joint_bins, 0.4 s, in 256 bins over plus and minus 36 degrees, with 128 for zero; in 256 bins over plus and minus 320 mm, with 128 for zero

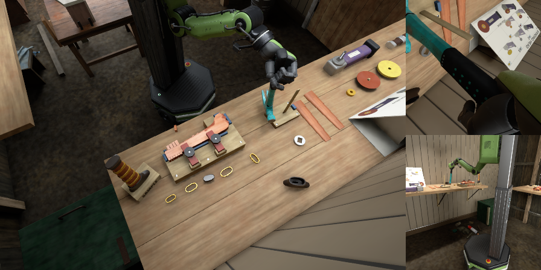R joints 38 14 83 -56 -83, 736 -352 1097, 59 -76 -27, 70 65 -31, 0, tips 35 63 103, 20 38 72, 5 38 71, -10 35 68. Torso joints 773. Base. Camera 772 -811 1623, -25 35 -90, 82 57 -1

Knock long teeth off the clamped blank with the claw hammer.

150 154 117 57 169 0 129 130 127 128 128 128 128 128 128 128 128 128 128 128 128 128
